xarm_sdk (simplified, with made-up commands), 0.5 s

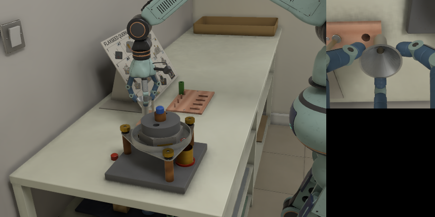R 590 134 133, 1 0 -100, 51 86 1, 46, tips 0 -31 146, 27 16 146, -27 15 146. Base. Camera 87 1248 647, 33 -85 -41, -94 -34 -5
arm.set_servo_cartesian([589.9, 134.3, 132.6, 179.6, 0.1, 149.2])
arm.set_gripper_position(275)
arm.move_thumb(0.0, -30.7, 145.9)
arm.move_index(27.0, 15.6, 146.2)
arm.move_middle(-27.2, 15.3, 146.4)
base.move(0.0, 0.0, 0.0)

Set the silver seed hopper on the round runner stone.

arm.set_servo_cartesian([562.9, 236.4, 186.8, 179.7, 0.1, 149.2])
arm.set_gripper_position(186)
arm.move_thumb(0.0, -28.3, 145.3)
arm.move_index(24.5, 14.2, 145.9)
arm.move_middle(-23.9, 13.8, 146.1)
base.move(-0.1, 0.0, 0.0)
